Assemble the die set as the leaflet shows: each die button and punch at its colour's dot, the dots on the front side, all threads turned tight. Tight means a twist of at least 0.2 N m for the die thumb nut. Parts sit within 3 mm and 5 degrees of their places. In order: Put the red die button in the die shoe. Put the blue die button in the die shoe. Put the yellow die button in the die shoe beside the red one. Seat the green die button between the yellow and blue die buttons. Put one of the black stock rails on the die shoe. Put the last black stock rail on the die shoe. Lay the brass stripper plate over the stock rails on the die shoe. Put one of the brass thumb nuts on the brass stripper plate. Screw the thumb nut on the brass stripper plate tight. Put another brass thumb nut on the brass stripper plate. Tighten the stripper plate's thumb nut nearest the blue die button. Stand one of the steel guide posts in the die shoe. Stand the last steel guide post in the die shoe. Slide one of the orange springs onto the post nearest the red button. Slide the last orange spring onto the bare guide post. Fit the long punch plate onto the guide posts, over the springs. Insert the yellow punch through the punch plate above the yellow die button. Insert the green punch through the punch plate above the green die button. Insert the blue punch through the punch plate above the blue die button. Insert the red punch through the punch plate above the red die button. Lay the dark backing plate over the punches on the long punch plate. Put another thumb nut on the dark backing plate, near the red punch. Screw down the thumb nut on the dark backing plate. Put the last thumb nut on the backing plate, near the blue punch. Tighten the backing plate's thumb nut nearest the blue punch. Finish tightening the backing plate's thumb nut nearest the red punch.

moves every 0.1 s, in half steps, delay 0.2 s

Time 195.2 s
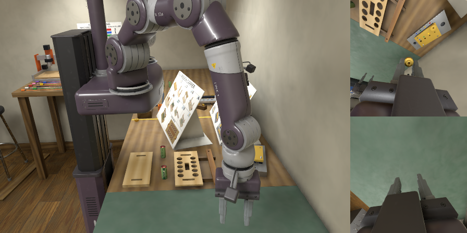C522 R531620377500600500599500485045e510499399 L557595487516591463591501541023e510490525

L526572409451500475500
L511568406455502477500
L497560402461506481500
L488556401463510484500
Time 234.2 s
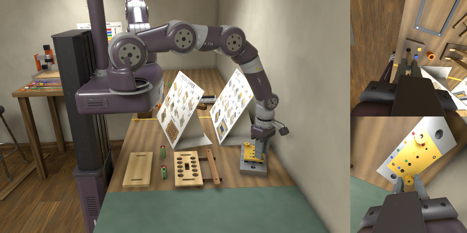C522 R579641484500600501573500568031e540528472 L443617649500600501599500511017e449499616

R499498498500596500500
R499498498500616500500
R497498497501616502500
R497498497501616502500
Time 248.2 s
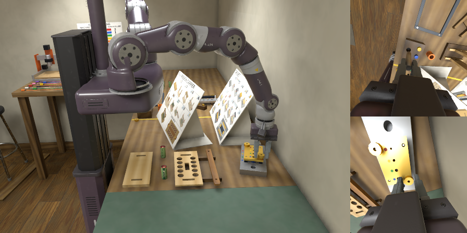C522 R579642484500600500600500502031e540528473 L443617649500600501599500511017e449499616

R497498497499394498500
R499498498500432497500
R499498498500474500500
hold
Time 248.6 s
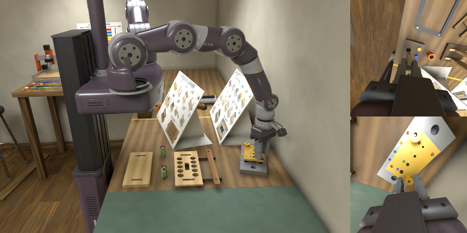C522 R579642484500600500575500566031e539528473 L443617649500600501599500511017e449499616

hold
R497500497502550499490
R497500497500596500500
R497498497501616502500
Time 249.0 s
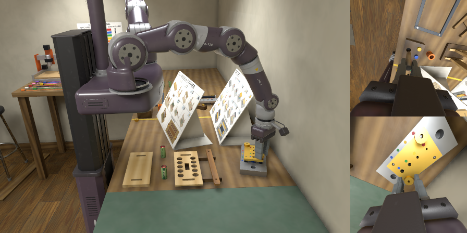C522 R579642484500600500581500558024e539528472 L443617649500600501599500511017e449499616

R497498497501616502500
R497498497500614500500
R497498497500616500500
R497498497501616502500
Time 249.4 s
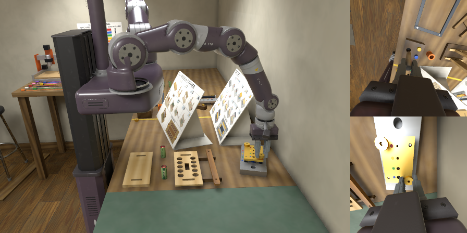C522 R579642484500600501599500487023e539528472 L443617649500600501599500511017e449499616

R497498497501616502500
R497498497501616502500
R497498497501614502500
R497498497501614502500
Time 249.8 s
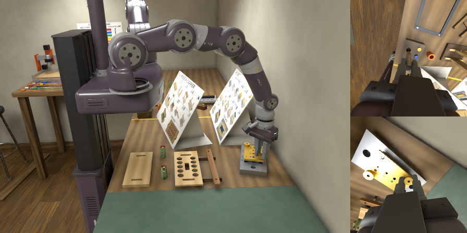C522 R579642484500600501545500411023e539528472 L443617649500600501599500511017e449499616

R497498497500616503500
R497498497500616503500
R497498497500616500497
R497498497500616500500
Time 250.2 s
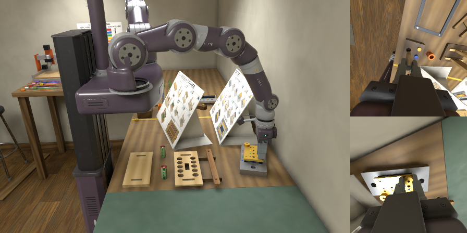C522 R579642484500600500463500407023e539529472 L443617649500600501599500511017e449499616

R497498497500616500500
R497498497500616500500
R497498497500614500500
R497498497501616502500
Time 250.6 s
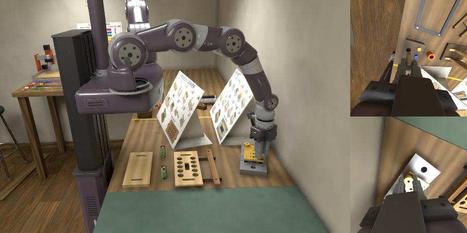C522 R579642484500600500405500468023e539529472 L443617649500600501599500511017e449499616

R497498497501608502508
R497498497500568500500
R500498497500526500500
hold
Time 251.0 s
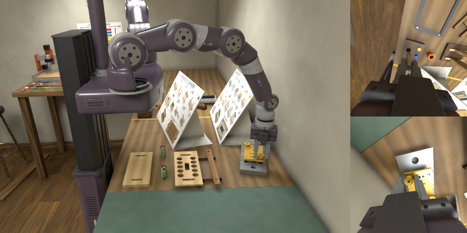C522 R579642484500600500407500538031e539529472 L443617649500600501599500511017e449499616

R499498498500492500500
R499498498499452498500
R499498498500408497500
R499498498502388499500
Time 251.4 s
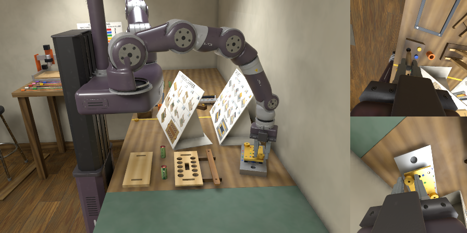C522 R579642484500600500404500526031e539529472 L443617649500600501599500511017e449499616

R497500497500384500500
R497500497500384500500
R497498497500386500500
R499498498499384498500
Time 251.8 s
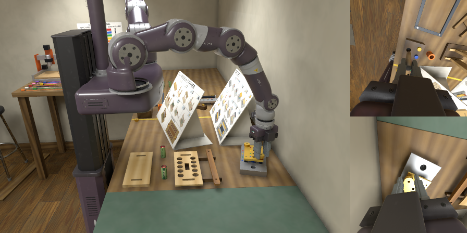C522 R579642484500600500416500445031e539529472 L443617649500600501599500511017e449499616

R499498498499386498500
R499498498500386500500
R499498498500384500500
R497500497500384500500
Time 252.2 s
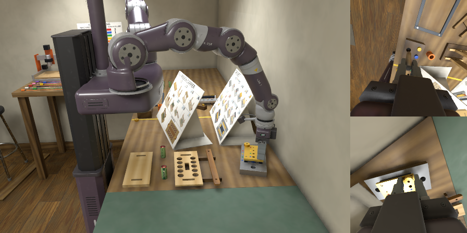C522 R579642484500600500476500403031e539529472 L443617649500600501599500511017e449499616

R499498498502384499500
R499498498502384499500e505496503
R497498497499386498500
R497500497499384498500
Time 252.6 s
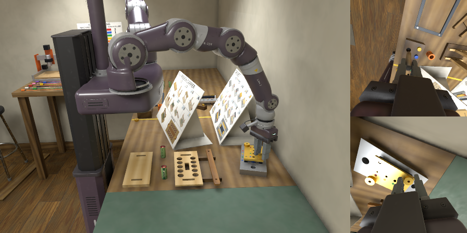C522 R580642484500600501558501419031e539529472 L443617649500600501599500511017e449499616

R499500498500384500500
R499498498500384500500
R497498497500384497500
R499498498500384497500
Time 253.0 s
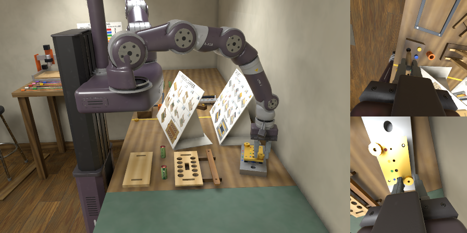C522 R579642484499600500600501501031e540529472 L443617649500600501599500511017e448499616

R499498498500392500500
R499498498500432500500
hold
hold
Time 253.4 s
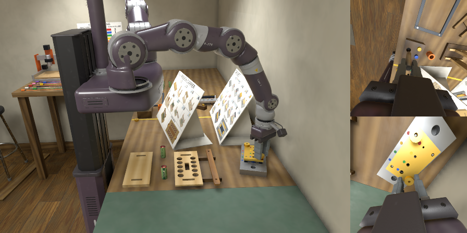C522 R579642484500600500574500567031e539529472 L443617649500600501599500511017e448499616

R499498498500500500500
hold
R499498498500508500490
R497498497500548500500
R497498497500590500500
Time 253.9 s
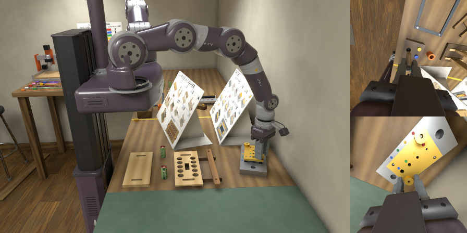C522 R579642484500600500574500568031e539529472 L443617649500600501599500511017e448499616

R497498497500612500500
R497500497500616500497
R497500497501616502500
R497500497501616502500
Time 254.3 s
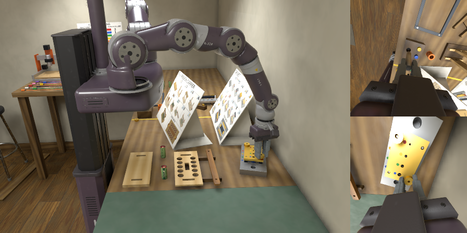C522 R579642484500600500600500509023e539529472 L443617649500600501599500511017e448499616

R497500497501614502500
R497500497501616502500
R497498497500616503500
R497498497500614503500
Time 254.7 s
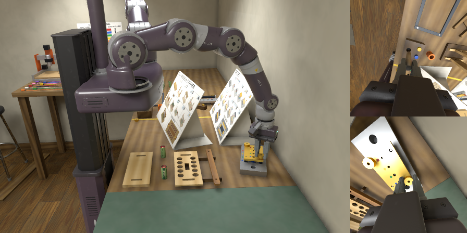C522 R579642484500600501579500438023e539529472 L443617649500600501599500511017e448499616

R497498497500616500500
R497498497500616500500
R497498497501616502500
R497500497501614502500
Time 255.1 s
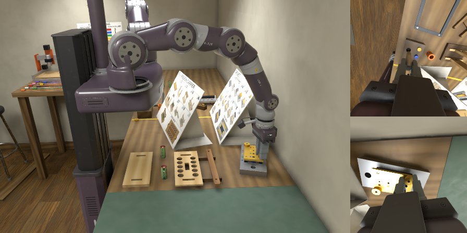C522 R579642484500600500493500400023e539529472 L443617649500600501599500511017e448499616

R497498497500616500500
R497498497500616500500
R497498497501614502500
R497498497501616502500
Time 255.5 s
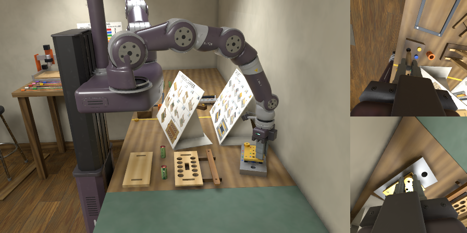C522 R579642484500600500420500440023e539529472 L443617649500600501599500511017e448499616

R497498497500616500500
R497500497500608500508
R497498497500568500500
R499498498
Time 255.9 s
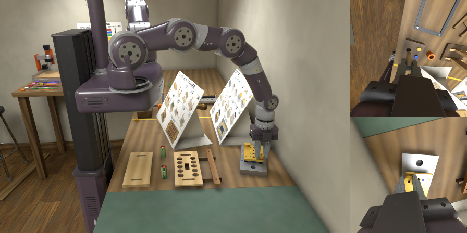C522 R579642484500600500402500520023e539529472 L443617649500600501599500511017e448499616

hold
R500498500500492500500
R499498498500454500500
R499498498500414500500
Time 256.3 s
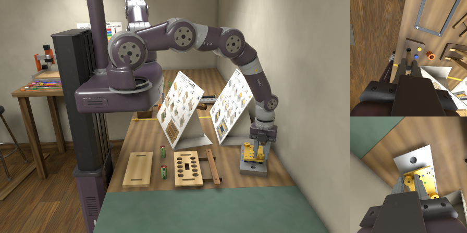C522 R579642484500600500408500539031e539529472 L443617649500600501599500511017e449499616

R499498496500394500500
R497498497502390499500
R499500498502392499500
R499498498499392498500
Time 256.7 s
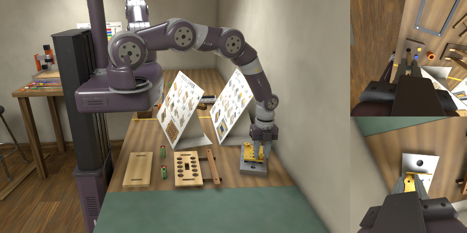C522 R579642484500600500403500478031e539529472 L443617649500600501599500511017e448499616

R499498498499390498500
R499498498500390500500
R499498498500390500500e507496502 Le502500499
R497498497500390500500
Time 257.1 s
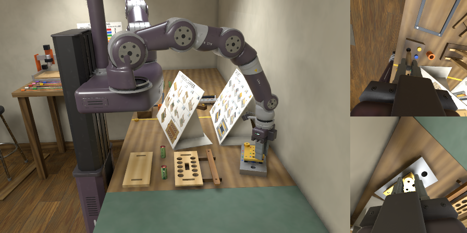C522 R579642484500600500449500414031e539529472 L443617649500600501599500511017e448499616

R497500497500390500500
R500498497502390499500
R497500497502392499500
R499498498499392498500
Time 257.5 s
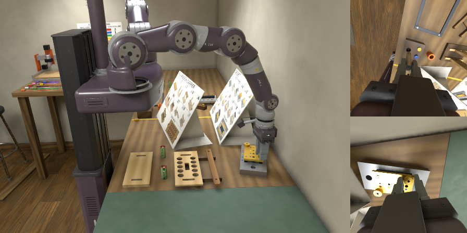C522 R579642484500600500528500404031e540529472 L443617649500600501599500511017e449499616

R499498498499390498500
R499498498499390498500
R499498498500392500500
R499498498500390500500
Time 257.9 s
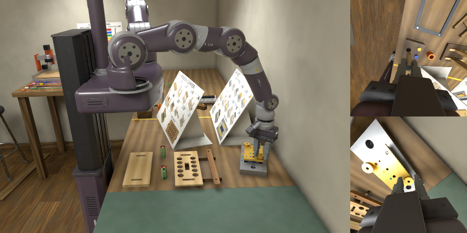C522 R579642484500600500584500446031e540529472 L443617649500600501599500511017e449499616

R497498497502390499500
R497498497502400499500
R497498497499436498500
R499498498499476498500
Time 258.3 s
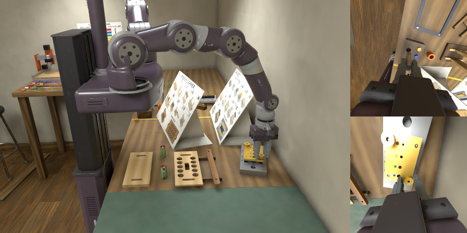C522 R579642484500600501595500532031e540529472 L443617649500600501599500511017e449499616

hold
hold
R499500498501546502490
R499500498501592502500
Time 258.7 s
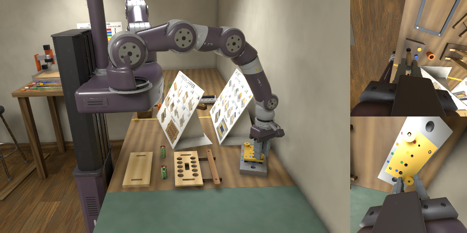C522 R579642484500600500587500550031e539529473 L443617649500600501599500511017e449499616

R497500497500610500500
R497500497500610500500
R497498497501610502497
R497498497501610502500
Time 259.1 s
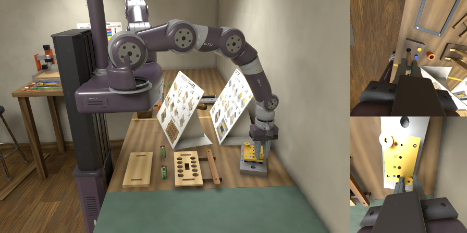C522 R579642484500600500600500499023e539529472 L443617649500600501599500511017e449499616

R497500497501610502500
R497500497501608502500
R497500497501610502500
R497498497500610503500
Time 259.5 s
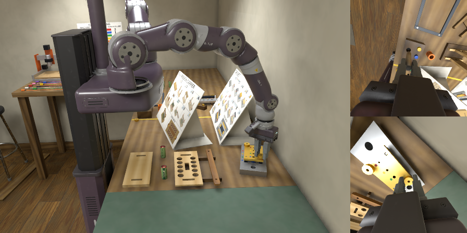C522 R579642484500600501560500420023e539529472 L443617649500600501599500511017e449499616

R497498497500610503500
R497500497500608500500
R497500497500610500500
R497500497500606500500
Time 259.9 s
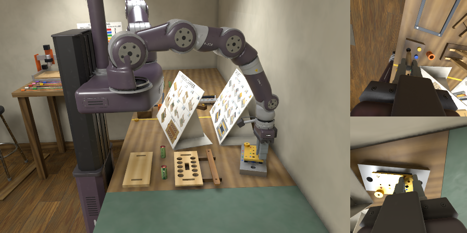C522 R579642484500600500483500401023e539529472 L443617649500600501599500511017e449499616

R499498498500496500500
R499498498500452500505
hold
hold
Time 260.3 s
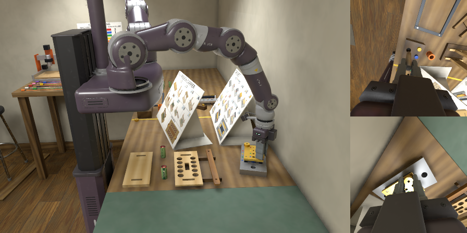C522 R579642484500600500454500411024e539529472 L443617649500600501599500511017e449499616

hold
R497498497502500499490
hold
hold
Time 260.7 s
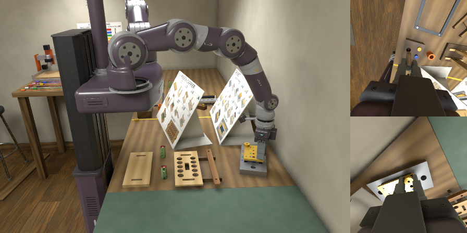C522 R579642484500600500456500410023e539529472 L443617649500600501599500511017e449499616

R497498497500514500500
R497498497500532500500
R497498497500544500500
R499498498500546500500
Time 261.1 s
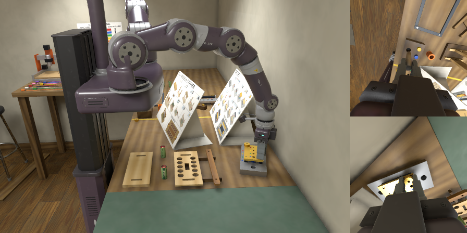C522 R579642484500600500450500414023e539529472 L443617649500600501599500511017e448499616

R499498498500538500500
R497498497500524500500
R497498497500518500500
R497498497501518502500
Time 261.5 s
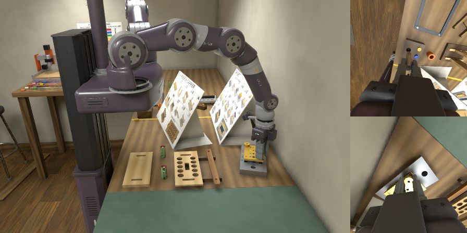C522 R579642484500600500429500430023e539529472 L443617649500600501599500511017e449499616

R499498498500494500500
hold
hold
hold
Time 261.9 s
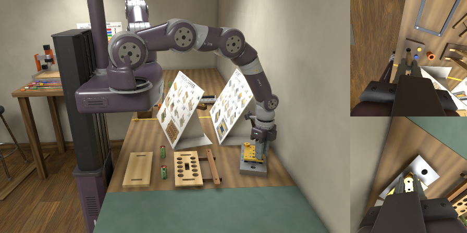C522 R579642484500600500426500433023e539529473 L443617649500600501599500511017e449499616

hold
R499498498500500500510 L511486485
R499498498500500500509 L527470470
L546454449
L562442436499502498500
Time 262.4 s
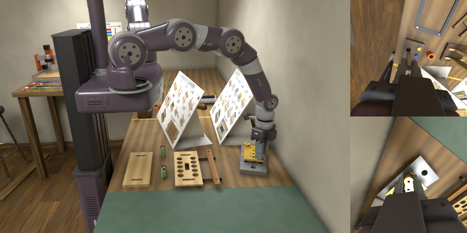C522 R579642484500600500426500432033e539529473 L445616647500600501599500511017e451495615

L571432429
L574430423497502500500
L577428421
R497496497 L576430422499502498500
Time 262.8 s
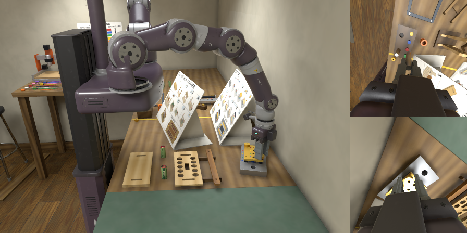C522 R579642484500600500426500432032e539529473 L457605636500600501599500510017e458484608

R497480497 L576428422
R496460493 L576428422499502498500
R495442481 L576428422
R489436465 L577428421
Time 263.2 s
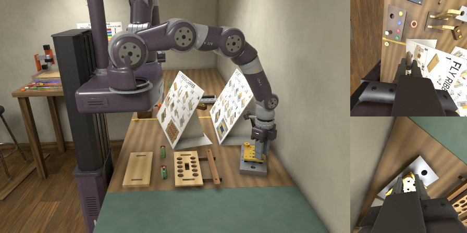C522 R580640484500600500426500432032e539525472 L475589618500600502600500509017e471466589

R482440437 L577430421496502498500
R476446411 L577430421
R474454397 L580436418499502498500
R472458391 L583446416499502498500
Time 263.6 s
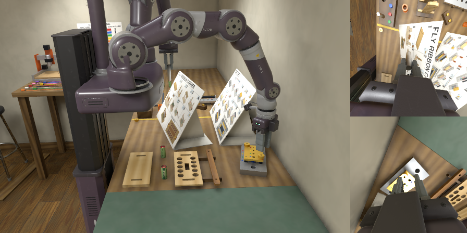C522 R578628477501600500426501432032e538514468 L490576604499600501600500508017e475458573

R471458389 L588466412497502497500
R471458389 L591484409497502497500
R472458391 L593494408497502497500
R472458391 L593496408496502498500
